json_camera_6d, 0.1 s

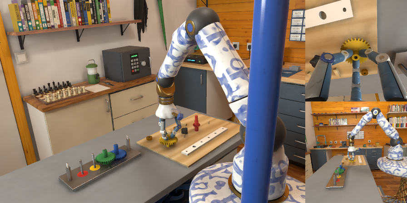R 65 144 1129, 6 94 34, -100 7 -2, 16, tips 0 -17 147, 13 8 147, -13 8 147. Base. Camera 573, -7 -94 -33
{"arm": {"position": [0.065, 0.144, 1.129], "rotation": [0.045, 0.335, -0.941, -0.997, 0.075, -0.021], "gripper": 0.016, "thumb": [0.000, -0.017, 0.147], "index": [0.013, 0.008, 0.147], "middle": [-0.013, 0.008, 0.147]}, "base": [0.000, 0.000, 0.000]}

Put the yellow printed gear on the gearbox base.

{"arm": {"position": [0.064, 0.133, 1.124], "rotation": [0.045, 0.335, -0.941, -0.997, 0.075, -0.021], "gripper": 0.000, "thumb": [0.000, -0.006, 0.142], "index": [0.003, 0.002, 0.140], "middle": [0.001, 0.000, 0.140]}, "base": [0.000, 0.000, 0.000]}
